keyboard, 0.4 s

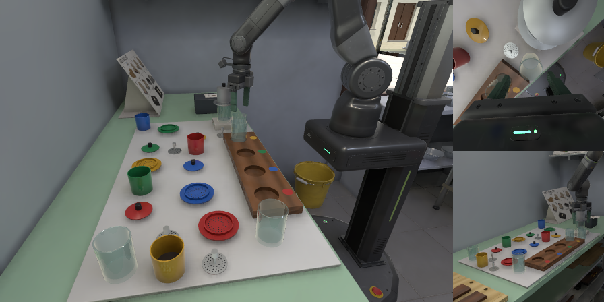R 54 283 925, 0 100 -1, 55 1 83, 80. Base. Camera 409, 0 46 89, 100 -1 0

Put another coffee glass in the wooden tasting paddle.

> f7 w6 e2
